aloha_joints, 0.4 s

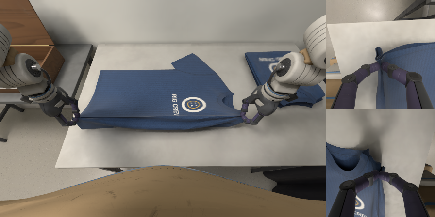R joints 115 45 -126 128 -65 2 -12, 310 -300 104, 0 0 -100, -100 -1 0, 0, tips 0 -10 145, 0 3 141. L joints 115 49 -126 128 -67 2 -16, 306 321 104, 0 0 -100, 100 1 0, 0, tips 0 9 143, 0 -8 143. Torso joints 506. Base. Head 0 60. Camera 87 0 558, 49 0 -87, 0 -100 0
[2.009, 0.860, -2.203, 2.233, -1.167, 0.027, -0.272, 0.00, 0.000, 0.009, 0.143, 0.000, -0.008, 0.143, 2.008, 0.778, -2.205, 2.226, -1.131, 0.034, -0.215, 0.00, 0.000, -0.010, 0.145, 0.000, 0.003, 0.141, 0.506, 0.000, 0.000, 0.000, 0.000, 1.051]

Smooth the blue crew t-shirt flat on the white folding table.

[1.912, 0.902, -2.192, 2.321, -1.168, -0.097, -0.227, 0.00, 0.000, -0.016, 0.129, 0.000, 0.027, 0.119, 1.900, 0.822, -2.174, 2.315, -1.152, -0.093, -0.167, 0.00, 0.000, 0.018, 0.127, 0.000, -0.027, 0.121, 0.505, 0.000, 0.000, 0.000, 0.000, 1.051]
